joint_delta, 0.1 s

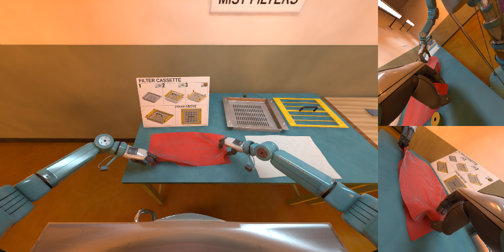R joints 20 45 -45 93 64 -28 -24, 450 -193 25, 17 17 -97, 69 69 24, 29, tips 15 25 124, 21 69 125, 4 69 125. L joints 25 47 -46 83 105 -59 -87, 374 206 26, 1 -24 -97, -3 97 -24, 30, tips 15 -25 124, 21 -70 125, 4 -69 125. Torso joints 444. Base. Head 0 50. Camera 107 0 637, 64 0 -77, 0 -100 0

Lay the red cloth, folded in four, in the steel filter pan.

R500500500500500500500501t500500500i500500500m500501500 L500500500500500500500501t500500500i500500500m500499500 E499500
